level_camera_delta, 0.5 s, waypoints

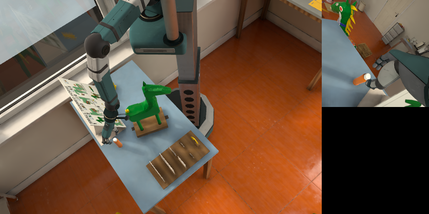R -452 1246 489, 0 100 0, -57 0 -82, 44, tips 15 18 124, 21 76 125, 4 79 125. Base. Camera 2108, -13 88 47, 99 14 0

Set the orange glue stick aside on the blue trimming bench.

R500561500500500500506t500496500i500503501m500501501 B500500500
